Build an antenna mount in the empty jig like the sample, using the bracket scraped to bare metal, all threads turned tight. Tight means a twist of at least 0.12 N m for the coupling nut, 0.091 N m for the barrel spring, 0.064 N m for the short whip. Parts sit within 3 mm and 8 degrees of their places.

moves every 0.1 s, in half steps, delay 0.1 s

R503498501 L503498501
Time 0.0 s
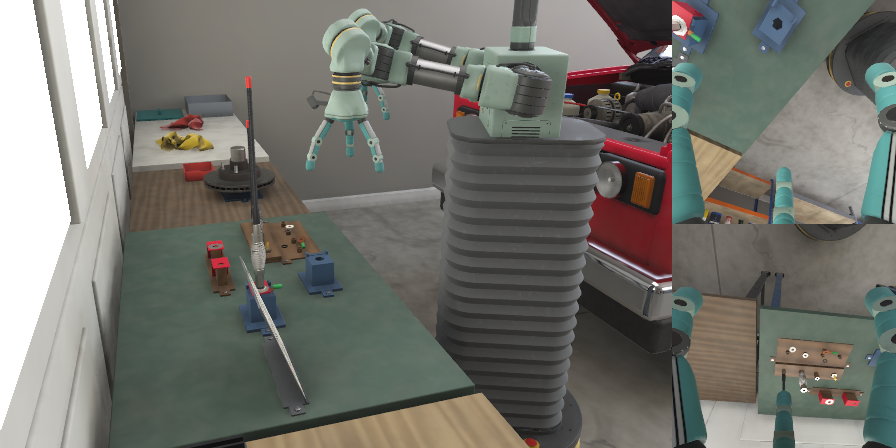C521 R518576681500600500489500401142t500418647i571541647m429541647e543528745 L505580555500600500511500599142t500582647i571459647m429459647e524535621

B502503503
B507510512
B513520523
B520530534
B525539543
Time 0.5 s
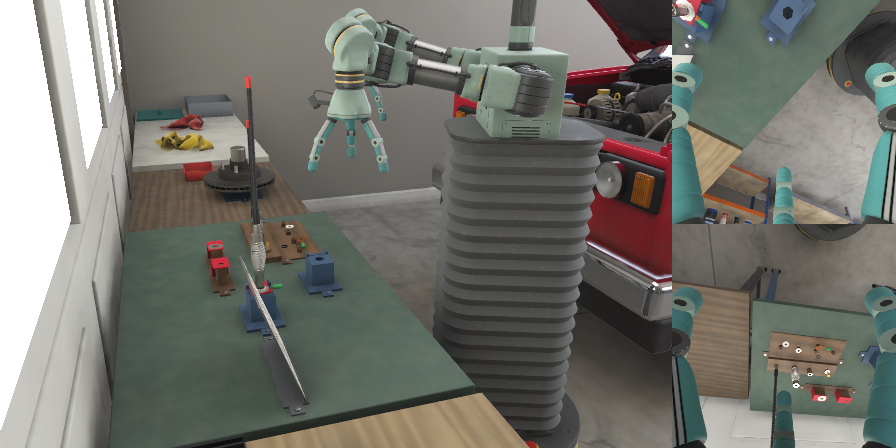C521 R513576672500600499493499400142t500418647i571541647m429541647e537528738 L506579547500600499507501600142t500582647i571459647m429459647e521535614

B529546552
B532551558
B534554561
B534555562
B533554561
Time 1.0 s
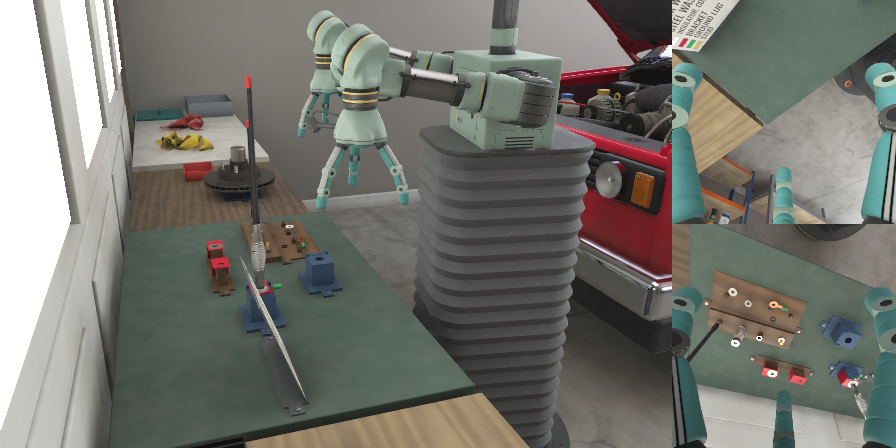C521 R491577615500600500516500401142t500418647i571541647m429541647e498528684 L512580491500600500484500599142t500582647i571459647m429459647e513535559

B532551558
B529546552
B525540545
B520531536
B514522525
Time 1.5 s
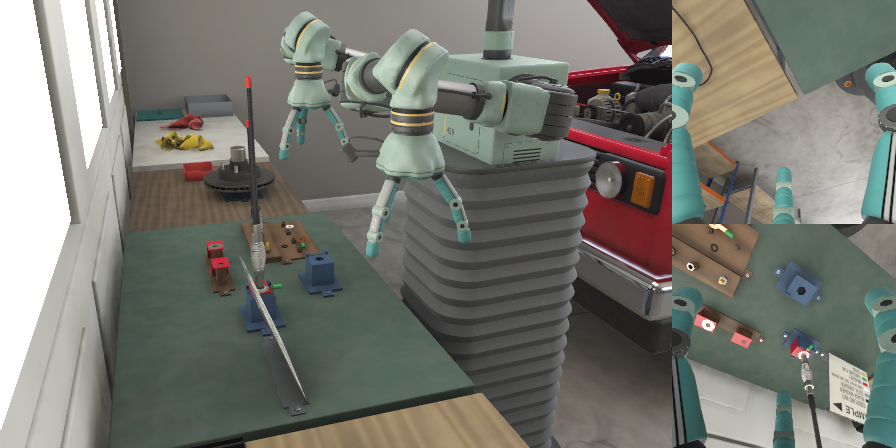C521 R484577570500600501533501406142t500418647i571541647m429541647e480528644 L527581451500600501467499594142t500582647i571459647m429459647e515535523

B508511513
hold
hold
hold
hold
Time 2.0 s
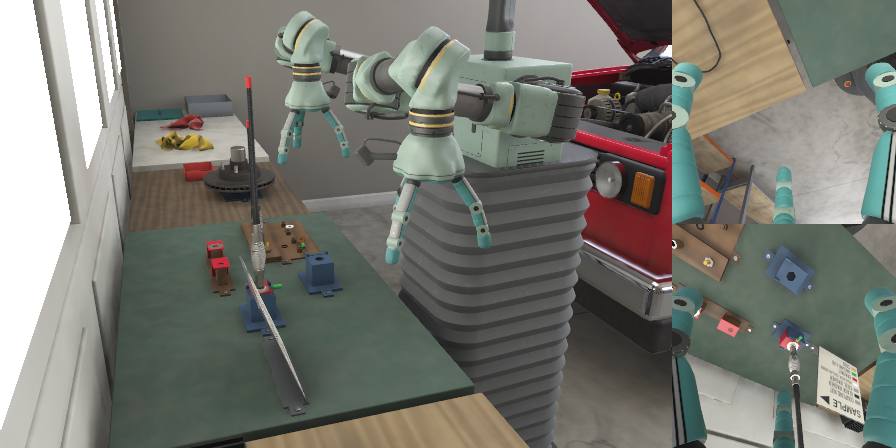C521 R484576564500600500536500407142t500418647i571541647m429541647e476528633 L531579447500600500464500593142t500582647i571459647m429459647e517535514

hold
hold
hold
hold
hold
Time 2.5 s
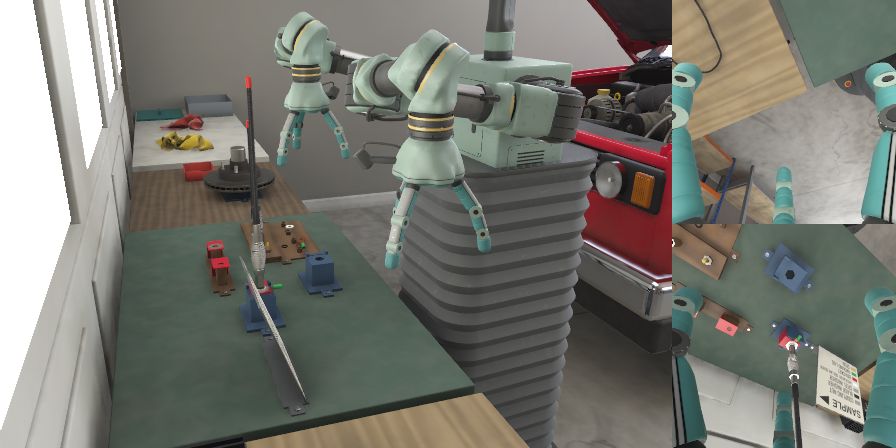C521 R484577562500600500536500407142t500418647i571541647m429541647e476528631 L531580445500600500464500593142t500582647i571459647m429459647e517535513

hold
hold
R504502510500484500500t500504500i497498500m503498500
R506508520500466500500t500512500i490494500m510494500
R511516536500440500500i490494500m510494500
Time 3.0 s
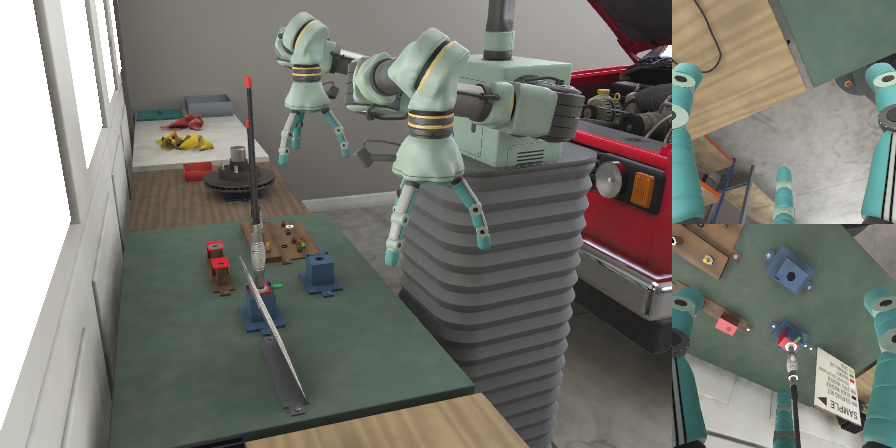C521 R484577564500600500545500411138t500423647i567539647m433539647e476528633 L531580445500600500464500593142t500582647i571459647m429459647e517535513

R513520551500420500500t500510500i491495500m509495500
R514524560500404500500t500507499i491495499m509495499
R514526562500396500500t500506500i491495500m509495500
R511528562500392500500t500505500i491495500m509495500
R504528559500390500500t500506500i490494500m510494500
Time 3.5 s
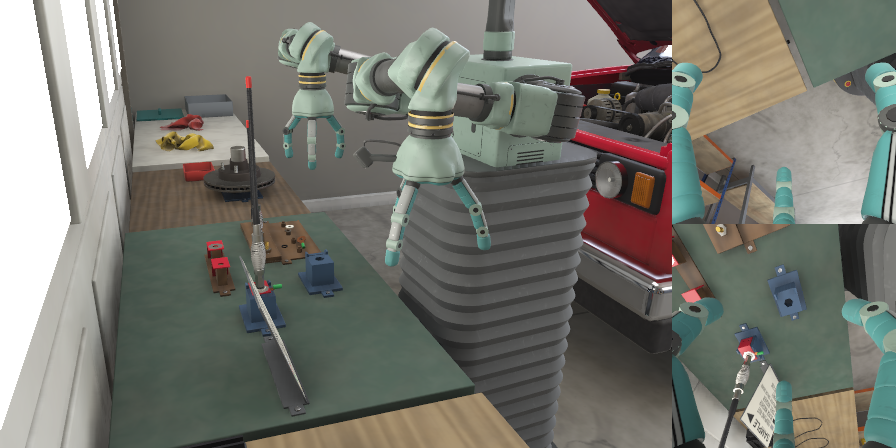C521 R487583577500600500594500465107t500436647i552530647m448530647e477529646 L531580446500600500464500593142t500582647i571459647m429459647e517535513

R495528555500392500500t500507500i490494500m510494500
R483528551500392500500t500508500i490494500m510494500
R466528548500392500500t500508500i490494500m510494500
R454528543500390500500t500508500i490494500m510494500
R442528539500390500500t500508500i489494500m510494500
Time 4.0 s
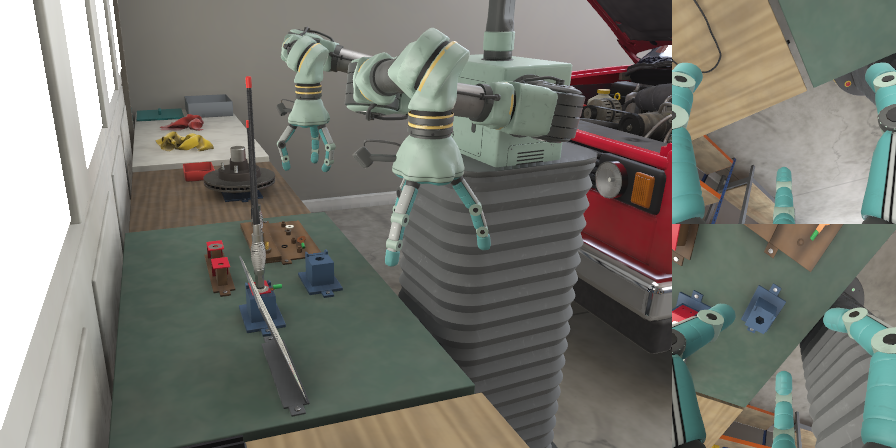C521 R481591588500600500587500549077t500447647i538522647m462522647e479530659 L531580446500600500464500593142t500582647i571459647m429459647e517535513

R438526537500392500500t500508500i489494500m511494500
R437526535500396500500t500512500i489494500m511494500
R442522532500404500500t500512500i489494500m511494500
R455518526499424503500t500512500i489494500m511494500
R470512519499446503500t500512500i495497500m505497500
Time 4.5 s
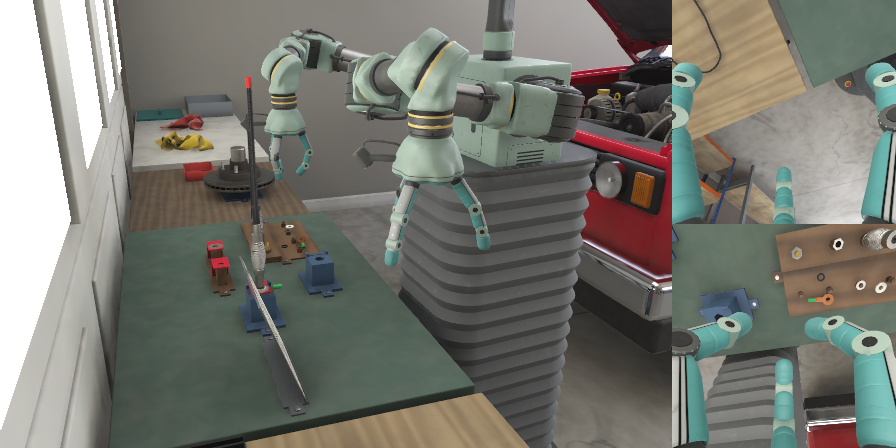C521 R467597596501600500527500596043t500463647i523513647m477513647e480531665 L531580446500600500464500593142t500582647i571459647m429459647e517535513

R486506511499470503500t500512500i495497500m505497500
Rt500512500m503498500
R502498499500496500500t500504498i493496497m507496497
Rt500514493i479488488m521488488
Rt500502500i497498499m503498499
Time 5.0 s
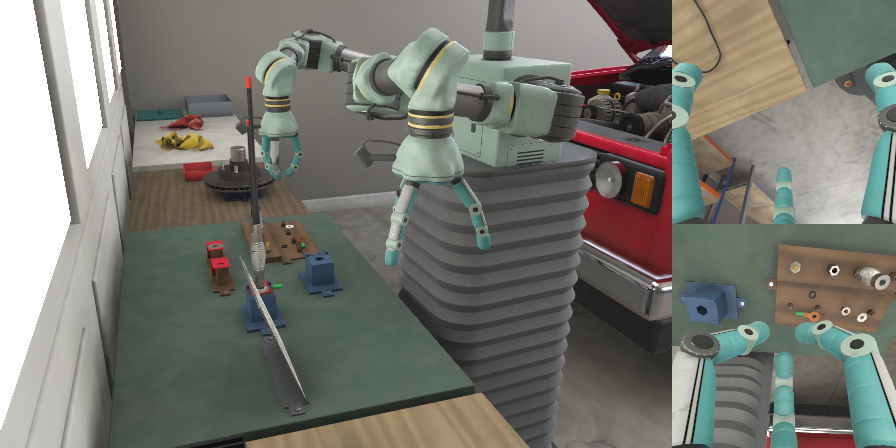C521 R465598597500600500513500599018t500478645i512507644m487507644e481531666 L531580446500600500464500593142t500582647i571459647m429459647e517535513

Rt500512496i489493494m511493494
R501504502500504500500t500494504i510506506m490506506
R497516502500510500500t500498502i509505504
R489542502501518502500
R481574503501528502500t500499501
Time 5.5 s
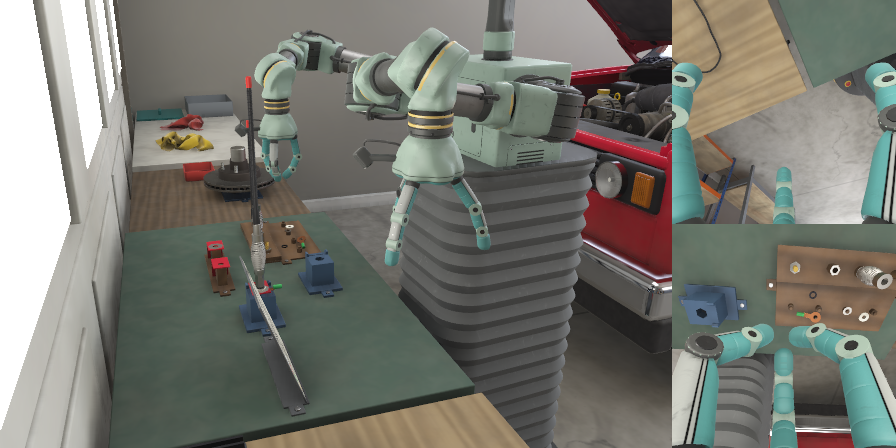C521 R464601598500600500519500598021t500480646i516509646m485509646e480533666 L531580446500600500464500593142t500582647i571459647m429459647e517535513

R474602504500536500500
R470618505500540500500
R468622506500542500500
R471614507499538503500
R477596505499532503500
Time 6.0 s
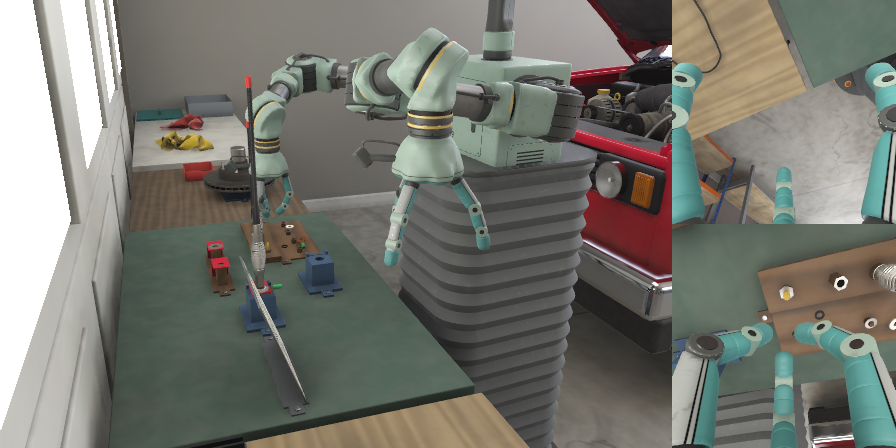C521 R456628599501600500548499588023t500480646i517510646m483510647e477550663 L531580446500600500464500593142t500582647i571459647m429459647e517535513

R488572503498522501500
R494546502500512500500
hold
R502504499
R503498501
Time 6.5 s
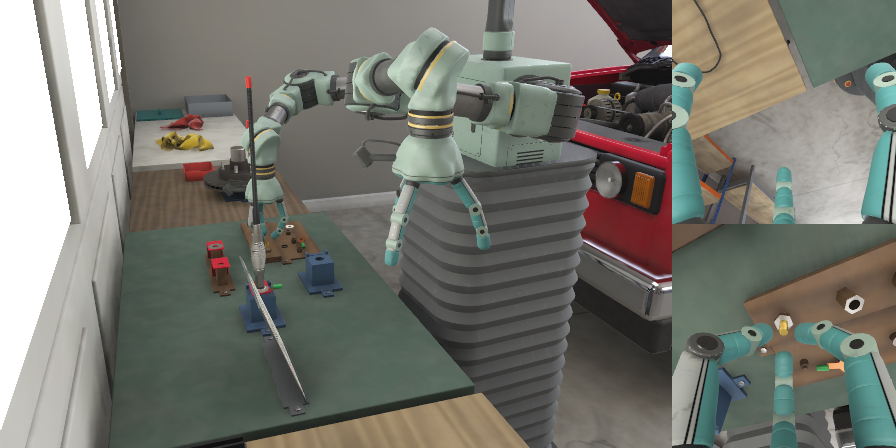C521 R454639599501600500557499582023t500480646i517510646m483510647e477557662 L531580446500600500464500593142t500582647i571459647m429459647e517535513

hold
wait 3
R504494500
hold
hold
hold
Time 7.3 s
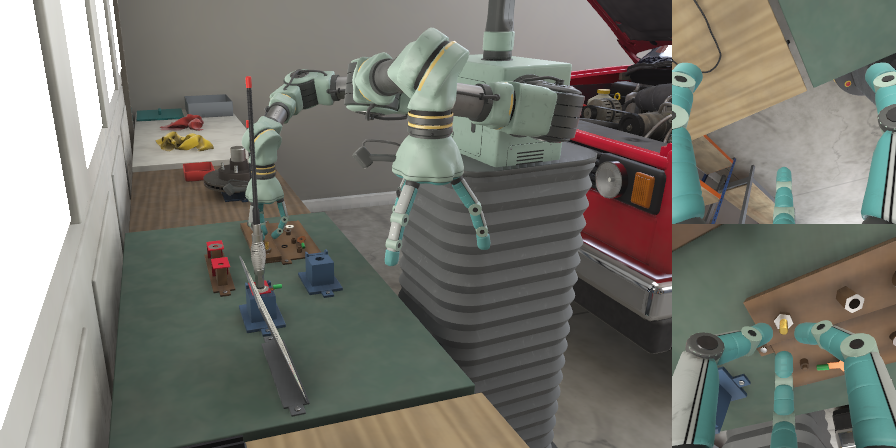C521 R454638599500600500556500583023t500480646i517510646m483510647e477557662 L531580446500600500464500593142t500582647i571459647m429459647e517535513

R503508501498502501500
R501520502
R501530502
R501530502
R503520501
hold
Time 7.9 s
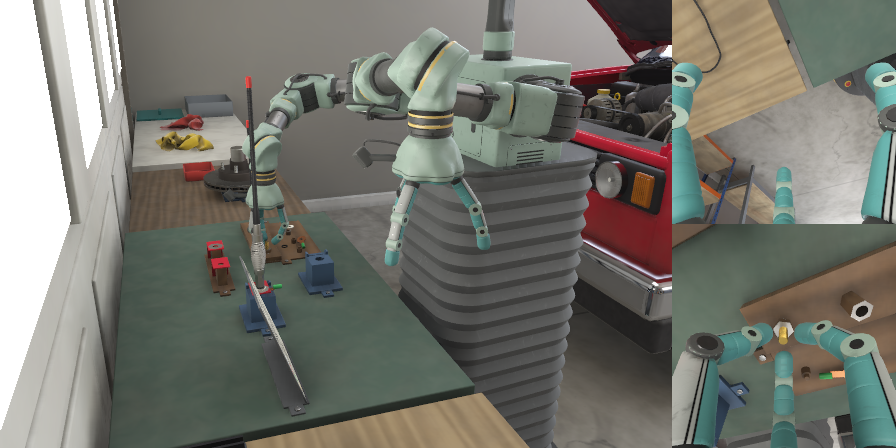C521 R454643599500600500557500582023t500480646i517510646m483510647e477560662 L531580446500600500464500593142t500582647i571459647m429459647e517535513

hold
hold
Rt500504500i497498500m504498500
Rt500505500i496498500m505497500
R502496499t500505500i496498500
Rt500505500i496498500m505497499
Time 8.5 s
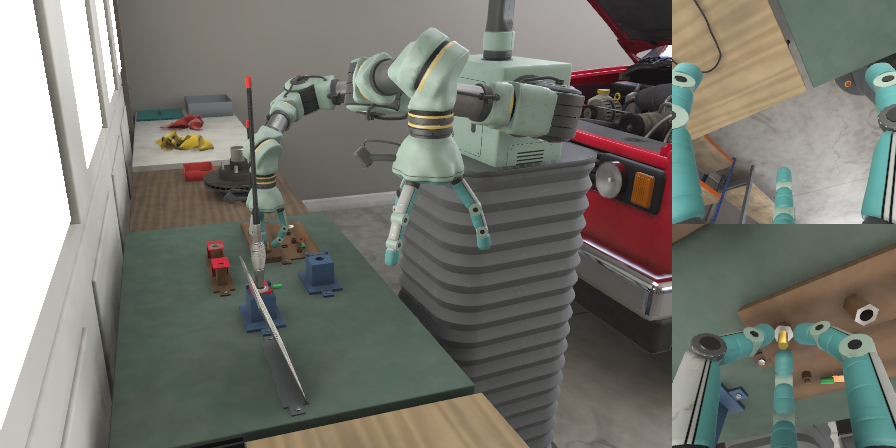C521 R454644599500600500557500582017t500483647i515508647m486508647e477561662 L531580446500600500464500593142t500582647i571459647m429459647e517535513

Rt500505500i496498500m505497500
Rt500505500i496498500m505497500
Rt500505500i496498500m504498500
Rt500501500i495497500m501499499
Rt500503498i496498498m505497497
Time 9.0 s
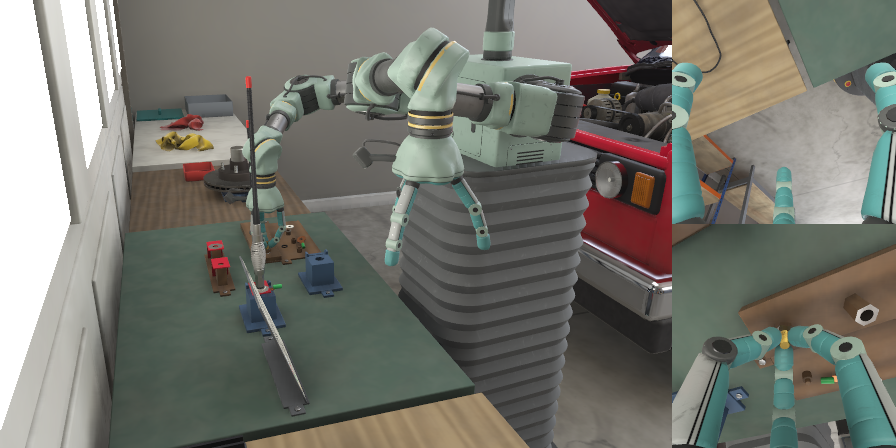C521 R454644599500600500557500582006t500489647i511506647m491505648e477560662 L531580446500600500464500593142t500582647i571459647m429459647e517535513

Rt500505497i493496495m509495495
Rt500504498i496498497m507497497
Rm506497497
hold
Ri495497497m505497497
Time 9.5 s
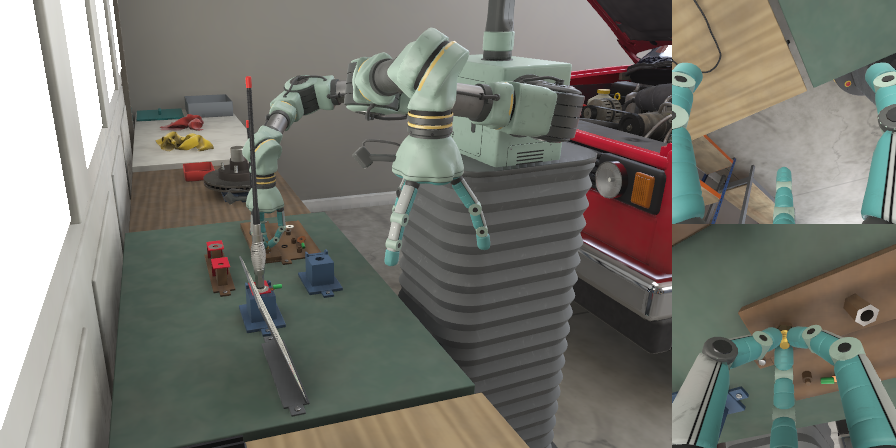C521 R454644599500600500557500582005t500489647i510506647m492505647e477560662 L531580446500600500464500593142t500582647i571459647m429459647e517535513

hold
hold
R503480501501500502500t500504498
R503462501
R505450497
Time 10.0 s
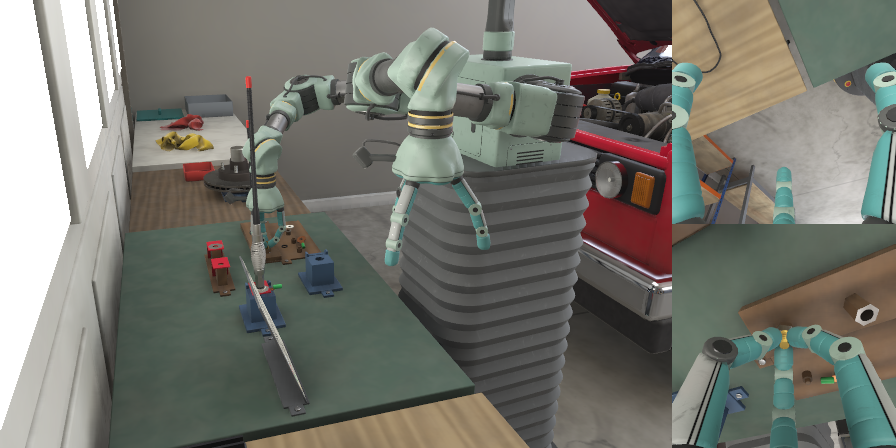C521 R454643599500600500557500582005t500489647i510506646m492505647e477559662 L531580446500600500464500593142t500582647i571459647m429459647e517535513

R510448494
R518450484
R529452472
R552460448502498499500
R573464425
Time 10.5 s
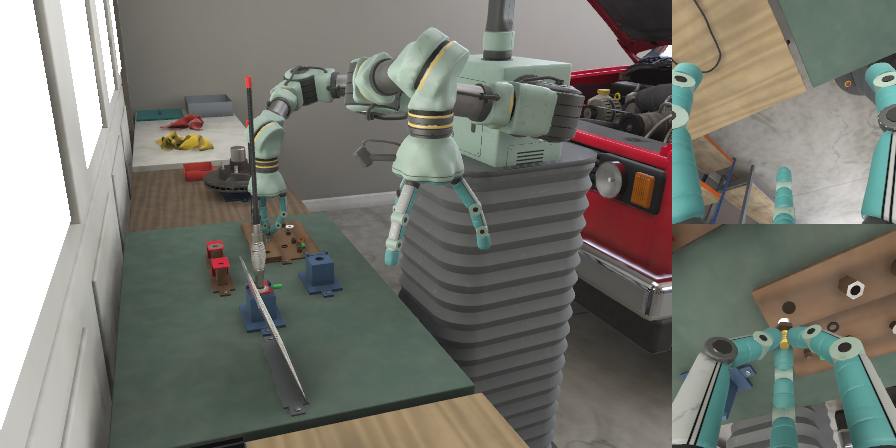C521 R457633597499600500557500582005t500489647i510506646m492505647e477554662 L531580446500600500464500593142t500582647i571459647m429459647e517535513

R592468406
R599470399
R603472397
R599474402
R583486419
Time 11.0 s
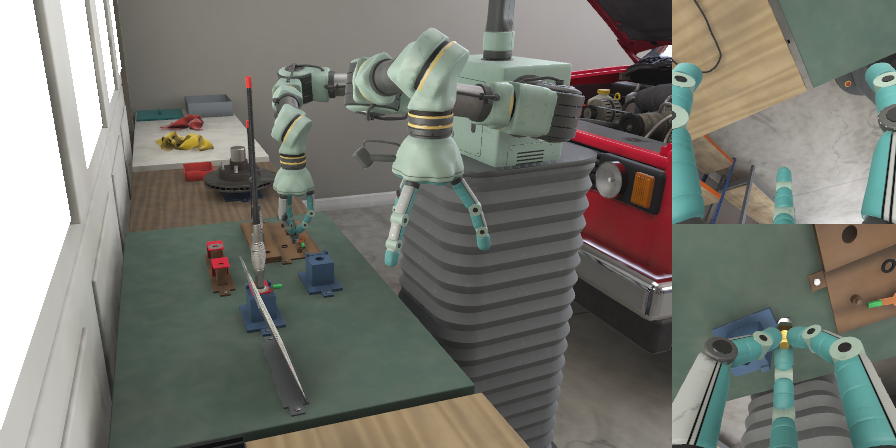C521 R479625574500600501557500582005t500489647i510506646m492505647e473551639 L531580446500600500464500593142t500582647i571459647m429459647e517535513

R565500438
R539518464
R519528485
R506522498
hold
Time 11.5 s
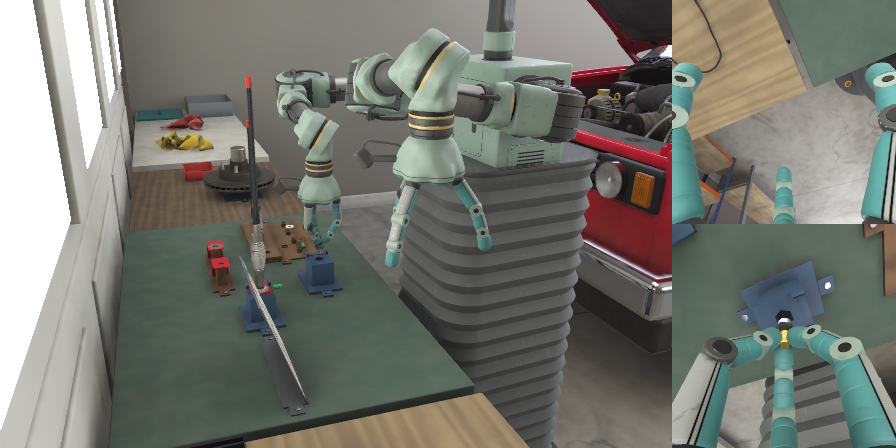C521 R490628562500600501557499582005t500489647i510506646m492505647e474555629 L531580445500600500464500593142t500582647i571459647m429459647e517535513

hold
hold
hold
R501500502498500501500
R499504503498502501500
R499508506
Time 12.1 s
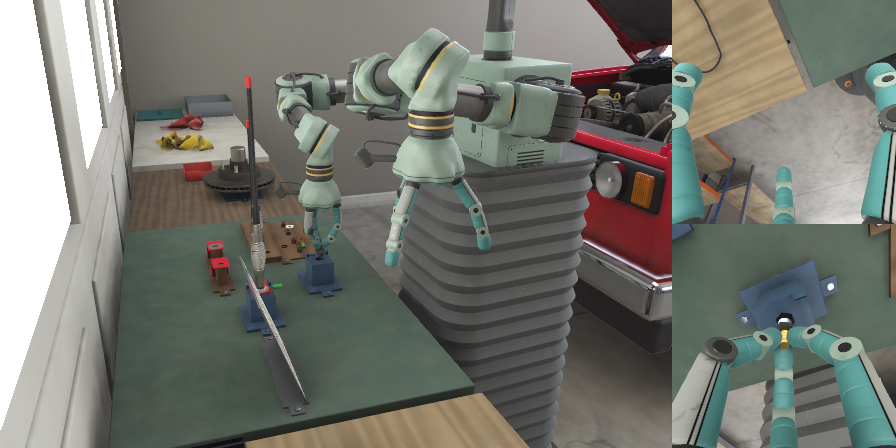C521 R489629562499600500557500582005t500489647i510506646m492505647e474556629 L531580446500600500464500593142t500582647i571459647m429459647e517535513

R500510504
R501510502
R503510501
R503510501
R501510502
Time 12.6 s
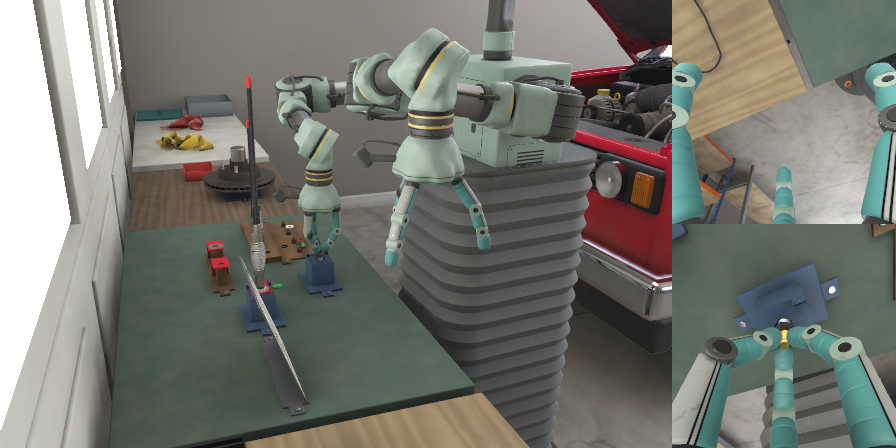C521 R489632563499600500557500582005t500489647i510506646m492505647e474558629 L531580446500600500464500593142t500582647i571459647m429459647e517535513

R501510502
R501510502
R503510501
R501510502
R501506502
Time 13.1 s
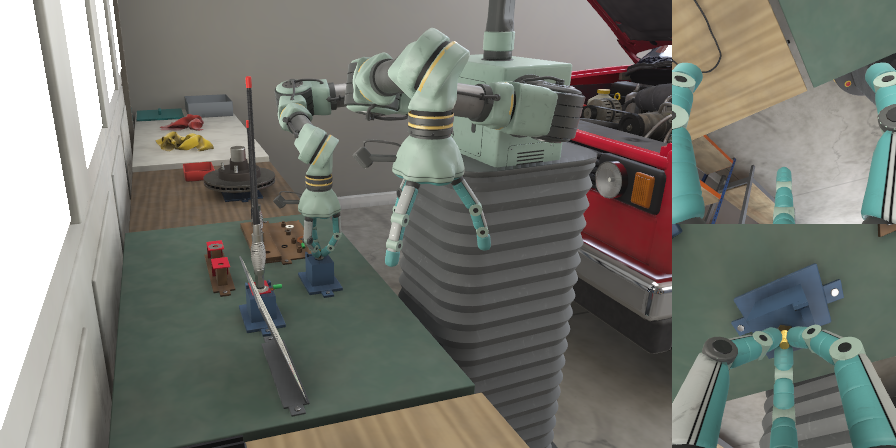C521 R489635563500600500557500582005t500489647i510506646m492505647e474559629 L531580446500600500464500593142t500582647i571459647m429459647e517535513

R502502503
hold
Rt500505498i494497497m506496497
Ri493496497
hold
Rt500503498i497498498m503498498
Rt500499500i500500499m501500500
Rt500498500i502501500m499501500
Rt500497500i503501500m498502500
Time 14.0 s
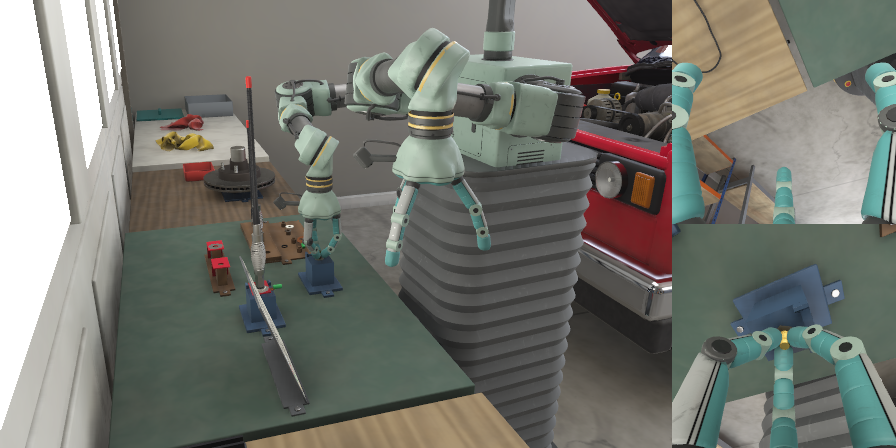C521 R489636563499600500557500582007t500488647i511506646m491505647e474560629 L531580446500600500464500593142t500582647i571459647m429459647e517535513

Rt500496500i503502500m496502500
Rt500496500i504502500m494503500
Ri502502500
Rm497502500
Rt500499500
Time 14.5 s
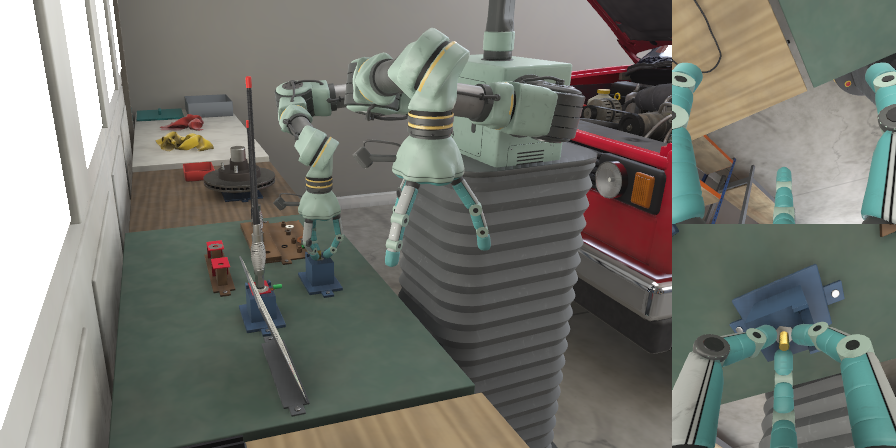C521 R489636563499600500557500582017t500484647i515508646m485508647e474560629 L531580446500600500464500593142t500582647i571459647m429459647e517535513

hold
R501492502499500498500
R501484502
R501476502
R503474501
R503478501
